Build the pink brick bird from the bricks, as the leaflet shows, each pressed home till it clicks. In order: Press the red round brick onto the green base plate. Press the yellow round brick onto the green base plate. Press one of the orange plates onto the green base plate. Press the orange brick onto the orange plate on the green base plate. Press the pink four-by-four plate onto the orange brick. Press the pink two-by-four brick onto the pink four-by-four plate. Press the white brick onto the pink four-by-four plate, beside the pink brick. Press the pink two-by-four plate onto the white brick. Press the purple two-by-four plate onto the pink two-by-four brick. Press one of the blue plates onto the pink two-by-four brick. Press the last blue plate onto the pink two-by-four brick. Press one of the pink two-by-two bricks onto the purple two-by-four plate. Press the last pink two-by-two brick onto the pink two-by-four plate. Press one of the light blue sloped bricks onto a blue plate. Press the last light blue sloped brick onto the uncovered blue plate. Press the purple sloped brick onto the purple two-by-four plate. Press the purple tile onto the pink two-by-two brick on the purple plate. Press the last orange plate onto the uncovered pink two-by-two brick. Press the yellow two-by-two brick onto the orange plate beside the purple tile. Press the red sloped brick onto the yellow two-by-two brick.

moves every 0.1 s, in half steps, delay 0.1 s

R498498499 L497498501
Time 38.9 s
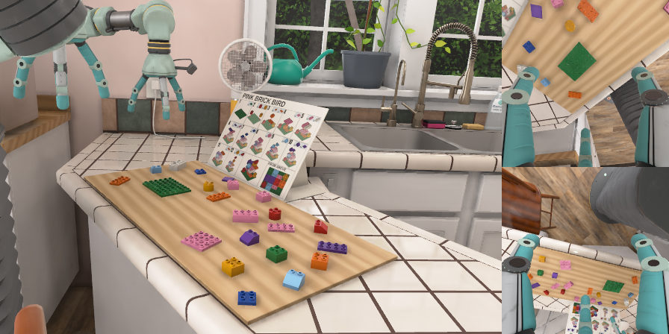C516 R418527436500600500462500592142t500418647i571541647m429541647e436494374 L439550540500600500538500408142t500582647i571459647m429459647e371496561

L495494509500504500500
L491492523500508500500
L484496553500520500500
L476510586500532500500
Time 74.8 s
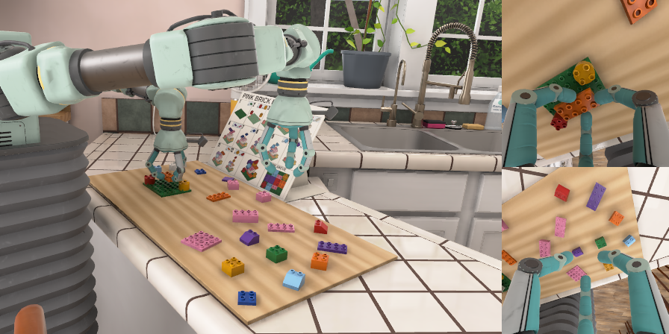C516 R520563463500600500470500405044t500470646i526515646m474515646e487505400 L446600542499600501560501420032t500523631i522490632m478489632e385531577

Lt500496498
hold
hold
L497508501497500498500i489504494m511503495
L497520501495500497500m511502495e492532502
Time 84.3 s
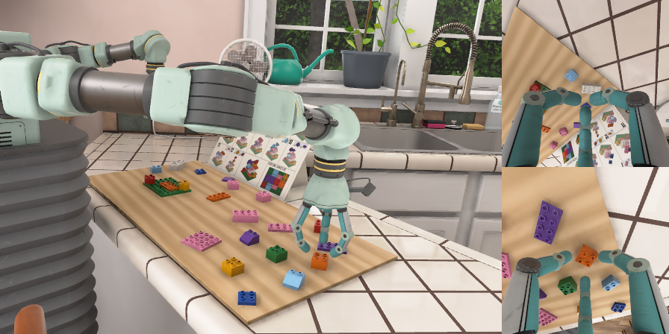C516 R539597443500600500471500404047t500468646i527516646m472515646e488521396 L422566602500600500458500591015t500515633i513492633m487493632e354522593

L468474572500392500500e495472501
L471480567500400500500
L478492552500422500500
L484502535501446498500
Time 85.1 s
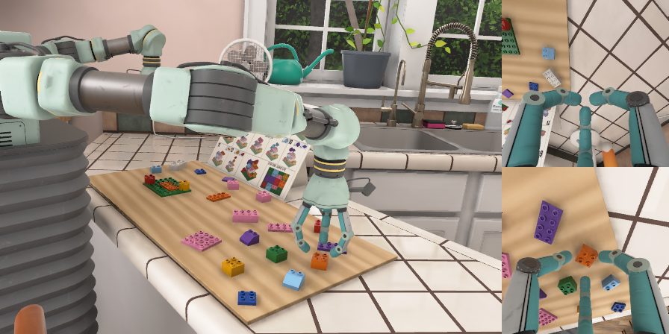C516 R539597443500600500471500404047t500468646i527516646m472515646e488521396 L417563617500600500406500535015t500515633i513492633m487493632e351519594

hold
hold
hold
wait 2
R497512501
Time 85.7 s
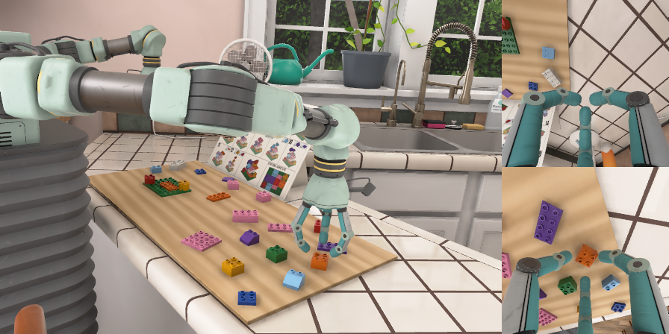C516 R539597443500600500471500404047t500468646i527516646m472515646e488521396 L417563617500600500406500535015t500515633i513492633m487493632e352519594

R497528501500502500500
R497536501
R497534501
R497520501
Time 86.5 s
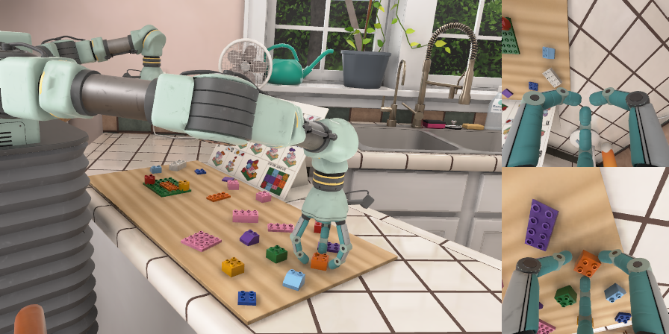C516 R539604443500600500470500405047t500468646i527516646m472515646e488525397 L417563617500600500406500535015t500515633i513492633m487493632e352519594

Rt500503500i497498500m503499500
Rt500511500i491495500m510495500
Rt500502500i498499500m502499500
Rt500509497i488493495m512493495
Rt500504500i501500500m500501500
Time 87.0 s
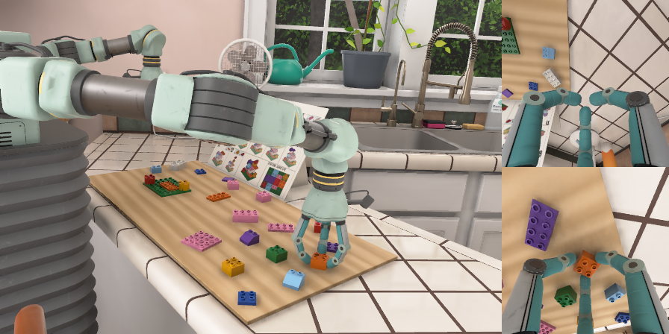C516 R539604443500600500470500405035t500475646i522513646m477512646e488525397 L417563617500600500406500535015t500515633i513492633m487493632e352519594

Rt500507498i490495496m510495496
Rt500513495i480490491m520490491
Rt500519490i470484482m529483482
Ri472486483m528485483
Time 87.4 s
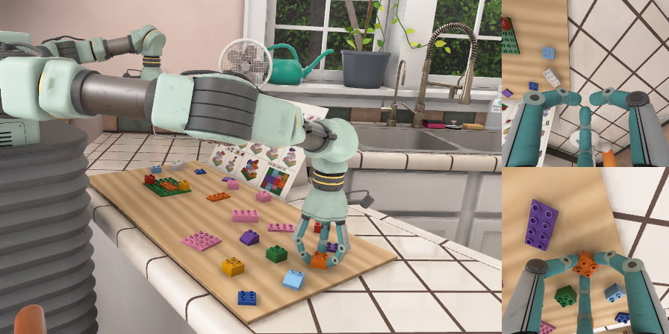C516 R539604443500600500470500405028t500480645i521510645m479510645e488525397 L417563617500600500406500535015t500515633i513492633m487493632e352519594

Rt500517491i473487484m527487484
Ri474488485
Rt500516492m527488485
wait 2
R489480507500498500500
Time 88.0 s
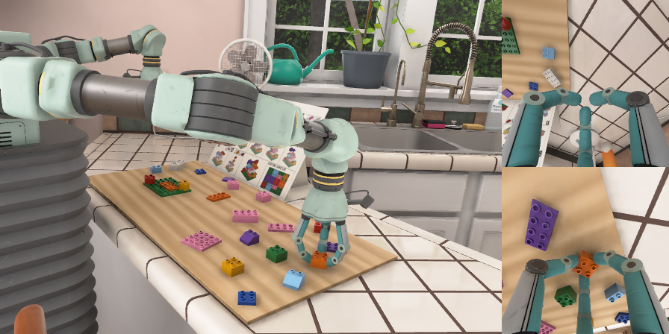C516 R539604443500600500470500405028t500480644i521510645m479510645e488525397 L417563617500600500406500535015t500515633i513492633m487493632e352519594

R479460520500494500500
R451442550500486500500
R427434577500480500500
R404440601500474500500
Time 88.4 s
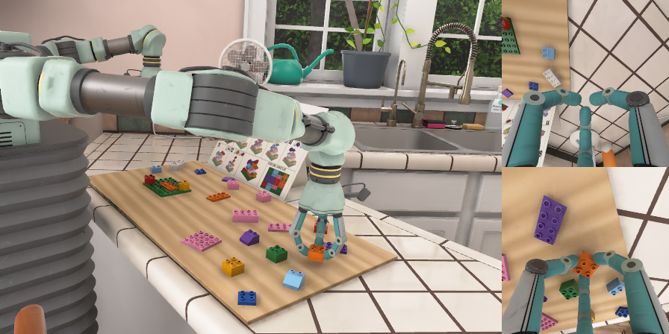C516 R535599447500600500474500403028t500480644i521510645m479510645e488521397 L417563617500600500406500535015t500515633i513492633m487493632e352519594

R395448612500472500500
R390458616500470500500
R389464617500470500500
R386470618500468500500i473489485m527489485
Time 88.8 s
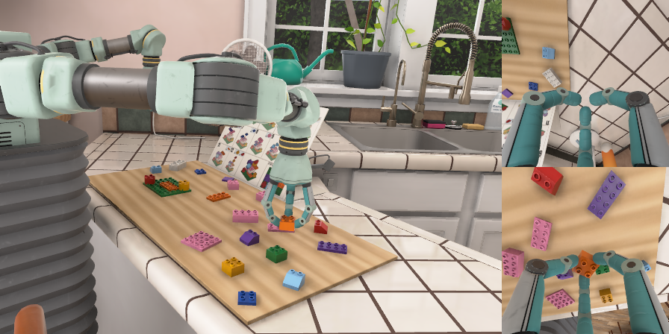C516 R519591465500600500489500401028t500480644i521510645m479510645e490518403 L417563617500600500406500535015t500515633i513492633m487493632e352519594

R386474618500468500500e515480595
R386478618500468500500
R389480617500470500500
R388484619500470500500
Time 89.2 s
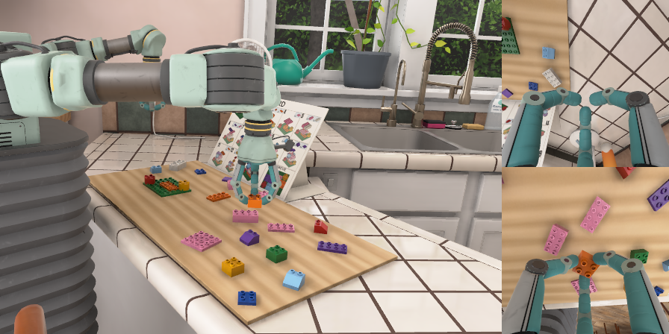C516 R501587485501600500507499400028t500480644i520510645m479510645e492514418 L417563617500600500406500535015t500515633i513492633m487493632e352519594

R386486618500470500500
R386490618500468500500
R386492618500468500500
R388496619500468500500
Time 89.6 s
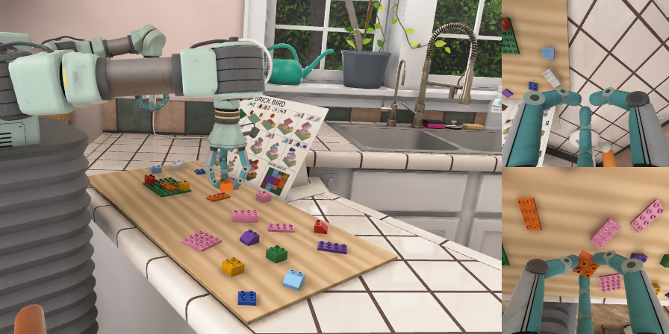C516 R483585504501600499524499403028t500480644i520510645m479510645e491513438 L417563618500600500406500535015t500515633i513492633m487493632e352519594

R389498617500470500500
R387502616500470500500i473490485m528490485
R387506616500470500500
R387514616500470500500
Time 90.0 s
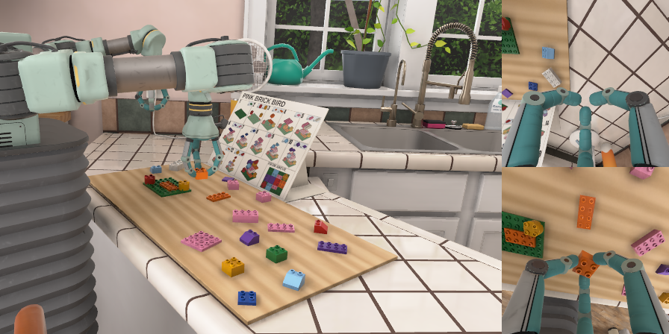C516 R465585523502600499541498409028t500481644i520510645m479510645e484513461 L417563618500600499406500535015t500515633i513492633m487493632e352519594

R390520616500470500500
R398530606502472501500
R411538593502474501500
R436544564502482501500t500514493
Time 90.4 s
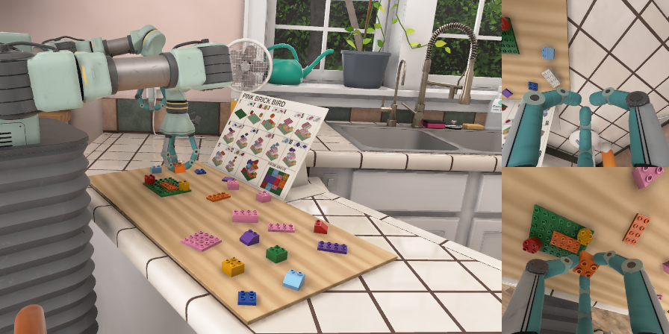C516 R447589542502600498555498417028t500481644i520510645m479511645e472516481 L416563618500600499406500535015t500515633i513492633m487493632e352519594

R461540537502488501500
R483526516
hold
R498502499
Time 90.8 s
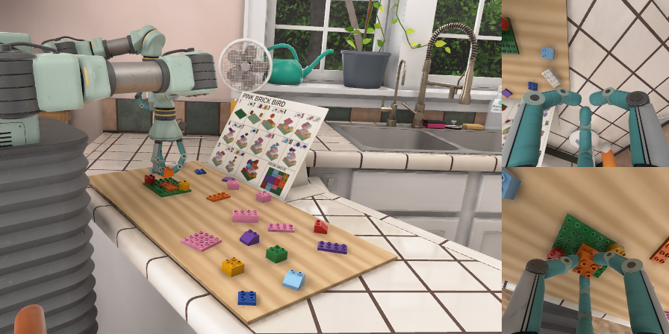C516 R441595549501600499561498421028t500481644i520510645m479511645e468520487 L416563618500600499406500535015t500515633i513492633m487493632e352519594

R499498497501500498500
hold
hold
Ri472491485m528490484
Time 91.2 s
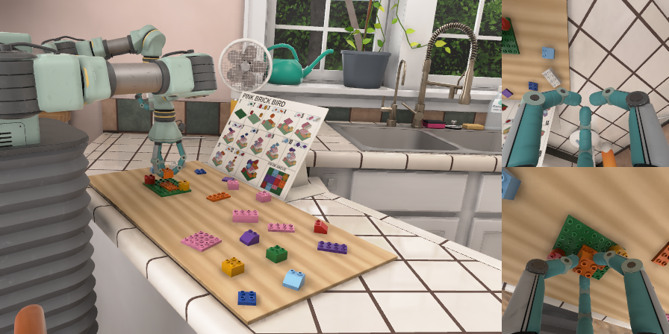C516 R441596550502600499561498421028t500481644i520510645m479511645e467520487 L416563618500600499406500535015t500515633i513492633m487493632e352519594

hold
hold
hold
hold
R501498494
